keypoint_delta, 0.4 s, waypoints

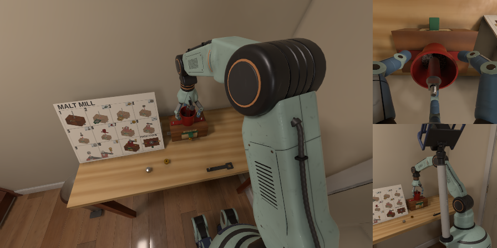R 6 502 486, 1 100 -1, -95 1 32, 93, tips 0 -55 146, 46 27 146, -47 27 146. Base. Camera 1458, 0 77 63, 100 0 0

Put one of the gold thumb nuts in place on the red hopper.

R500490500504500499496500501t500498500i502502500m499501500
